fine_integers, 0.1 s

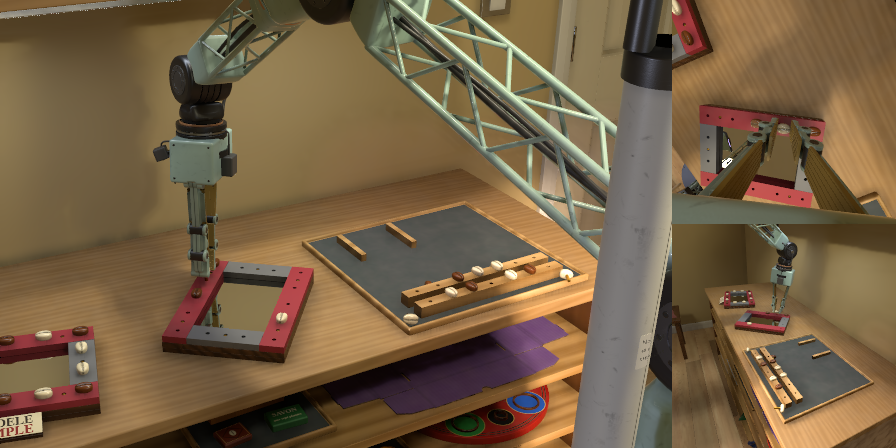R 995 192 852, -9 8 -99, 77 -63 -12, 25. Camera -496 745 1681, 79 -44 -43, -48 -88 1
99497,19209,85162,-27402,-12960,793,2455

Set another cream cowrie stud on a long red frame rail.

99440,19071,84362,-27407,-12957,738,2131
